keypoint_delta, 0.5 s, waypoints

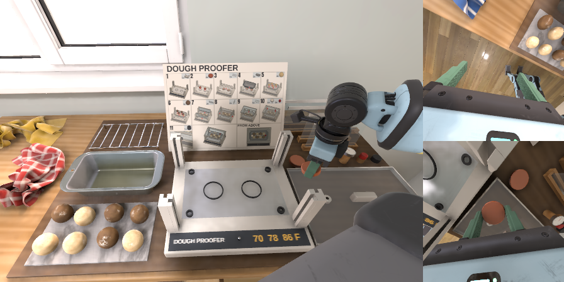R 282 421 347, 4 100 4, 55 -6 83, 48. L -512 306 47, -2 100 8, 97 0 25, 110. Base. Head -24 43. Camera 520, 0 68 73, 100 0 0

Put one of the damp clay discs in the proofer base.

R401501457449492541462498518 L499500500501500500501500500 B500500500
